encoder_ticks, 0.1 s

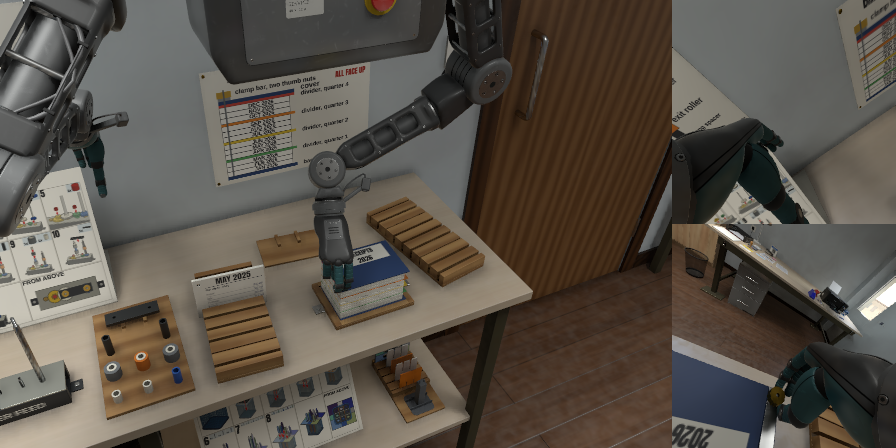R joints 12 29 -94 99 51 -64 -93, 5 -45 112, 1 3 -100, -97 24 0, 16, tips 8 32 123, 24 63 125, 6 63 124, -10 42 58. L joints -54 35 13 135 18 -45 22, 284 349 296, 0 0 -100, -100 0 0, 96, tips 15 12 123, 21 -106 124, 4 -106 125, -13 -107 122. Torso joints 680. Base. Camera -777 295 915, 73 -31 -61, -39 -92 0
2186,2380,977,3171,2624,1319,987,16,8,32,123,24,63,125,6,63,124,-10,42,58,1434,2443,2200,3579,2257,1534,2296,96,15,12,123,21,-106,124,4,-106,125,-13,-107,122,680,0,0,2048

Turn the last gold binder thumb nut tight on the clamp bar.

2078,2474,1068,3226,2546,1503,1199,0,16,39,122,23,58,124,6,61,123,-10,42,57,1434,2441,2199,3579,2254,1533,2296,96,15,12,123,21,-106,124,4,-106,125,-13,-107,122,680,0,0,2048
